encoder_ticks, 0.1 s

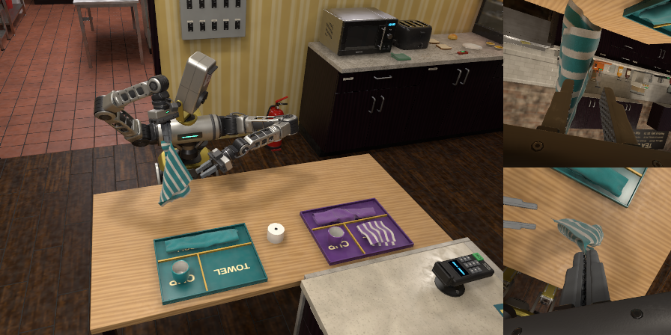R joints 148 27 -99 77 -53 106 14, 398 -126 378, 27 5 -96, 62 -78 13, 2. L joints 113 53 -103 126 109 -15 -5, 403 -5 198, 29 -91 -31, 95 31 0, 30. Torso joints 289. Base. Camera 1707 -229 1178, -77 26 -58, 29 95 4
3731,2358,921,2926,1440,3252,2210,2,3332,2655,878,3484,3290,1882,1993,30,289,0,0,2048

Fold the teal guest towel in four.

3731,2358,921,2926,1440,3252,2210,3,3356,2613,837,3471,3238,1921,2053,27,289,0,0,2048
